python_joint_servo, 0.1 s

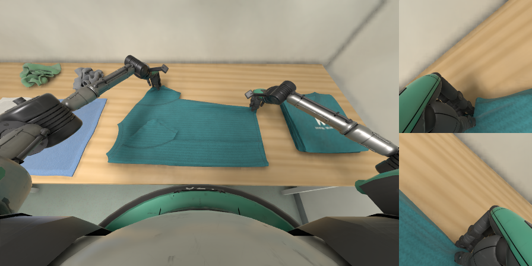R joints 40 54 -55 96 34 -53 46, 538 -267 836, 0 0 -100, 100 -1 0, 0, tips 15 34 126, 22 49 125, 4 49 126, -13 47 121, -27 49 110. L joints 63 30 -68 55 46 -45 32, 674 227 845, 1 -1 -100, -100 0 -1, 0, tips 15 -38 126, 22 -52 126, 4 -51 126, -13 -47 122, -28 -49 109. Torso joints 318. Base. Head 0 57. Camera 93 0 1356, 49 0 -87, 0 -100 0
right.servo_j([0.690, 0.938, -0.966, 1.667, 0.592, -0.922, 0.801])
right.gripper.move(0.000)
right.move_thumb(0.015, 0.034, 0.126)
right.move_index(0.022, 0.049, 0.125)
right.move_middle(0.004, 0.049, 0.126)
right.move_ring(-0.013, 0.047, 0.121)
right.move_little(-0.027, 0.049, 0.110)
left.servo_j([1.091, 0.517, -1.193, 0.961, 0.807, -0.791, 0.560])
left.gripper.move(0.000)
left.move_thumb(0.015, -0.038, 0.126)
left.move_index(0.022, -0.052, 0.126)
left.move_middle(0.004, -0.051, 0.126)
left.move_ring(-0.013, -0.047, 0.122)
left.move_little(-0.028, -0.049, 0.109)
torso.move(0.318)
base.move(0.000, 0.000, 0.000)
head.move(0.001, 1.000)

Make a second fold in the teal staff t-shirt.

right.servo_j([0.692, 0.944, -0.963, 1.677, 0.598, -0.929, 0.800])
right.move_thumb(0.016, 0.051, 0.120)
right.move_index(0.021, 0.041, 0.122)
right.move_middle(0.005, 0.044, 0.124)
right.move_ring(-0.012, 0.046, 0.121)
right.move_little(-0.027, 0.050, 0.110)
left.servo_j([1.095, 0.527, -1.193, 0.979, 0.810, -0.802, 0.563])
left.move_thumb(0.017, -0.055, 0.120)
left.move_index(0.021, -0.043, 0.123)
left.move_middle(0.004, -0.046, 0.123)
